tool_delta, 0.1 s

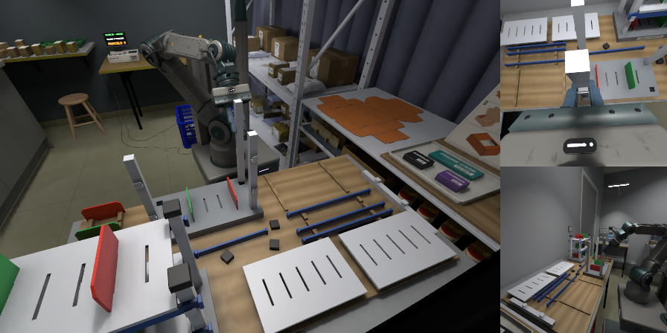R -40 341 604, 21 77 -60, -94 0 -34, 20. Base. Camera 1420, -1 63 78, 100 1 0

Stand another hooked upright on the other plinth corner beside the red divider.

R497501503499501501480 B500500500
